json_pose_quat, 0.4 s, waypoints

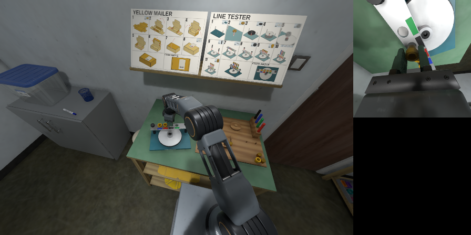R 526 339 136, -1 0 -100, -100 3 1, 29. Base. Camera 17 184 774, 65 15 -74, 22 -98 0
{"arm": {"position": [0.526, 0.339, 0.136], "rotation": [0.003, 0.696, -0.718, -0.004], "gripper": 0.029}, "base": [0.000, 0.000, 0.000]}

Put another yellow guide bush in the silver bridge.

{"arm": {"position": [0.526, 0.339, 0.125], "rotation": [0.003, 0.696, -0.718, -0.003], "gripper": 0.018}, "base": [0.000, 0.000, 0.001]}
